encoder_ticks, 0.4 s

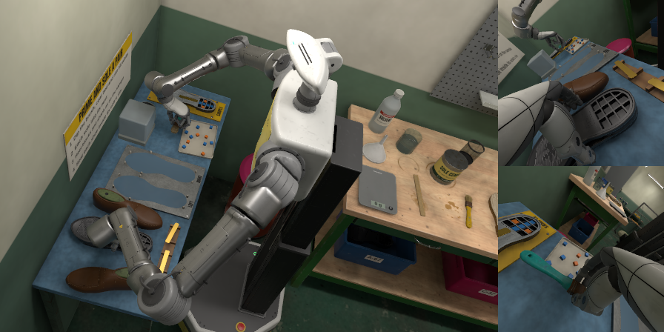R joints 36 53 -59 98 85 -100 -134, 457 -350 55, 3 0 -100, -100 -3 -3, 22, tips 16 32 133, 24 71 135, 6 70 135, -11 46 60. L joints 32 57 -63 106 85 -45 -51, 483 220 40, 0 0 -100, 1 100 0, 88, tips 10 1 134, 24 -103 136, 6 -103 135, -11 -104 131. Torso joints 891. Base. Camera 231 931 1439, -6 -64 -76, -95 -18 24
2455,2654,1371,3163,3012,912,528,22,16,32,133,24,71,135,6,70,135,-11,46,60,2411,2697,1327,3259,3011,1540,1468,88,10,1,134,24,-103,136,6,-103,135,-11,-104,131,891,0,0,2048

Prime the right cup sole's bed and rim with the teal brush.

2460,2646,1395,3126,3065,898,620,7,20,74,113,22,47,126,6,51,125,-11,46,61,2405,2681,1322,3233,3011,1546,1450,88,10,1,133,24,-103,136,6,-103,135,-11,-104,131,891,0,0,2048
